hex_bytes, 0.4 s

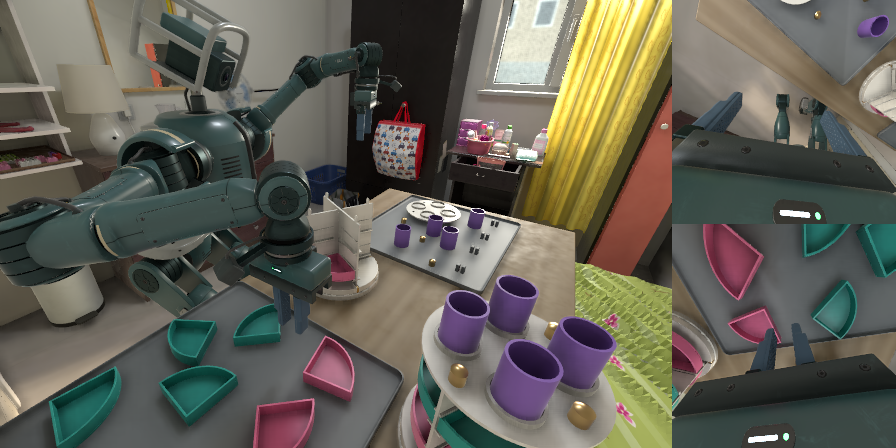R -60 340 341, 0 100 0, -84 1 54, 22. L 89 173 958, 0 100 0, -27 0 -96, 110. Base. Camera 1240, 1 46 89, 100 -2 0

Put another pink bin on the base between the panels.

B4C51B9847E97F98A5CBB80080080080080080000A800800800
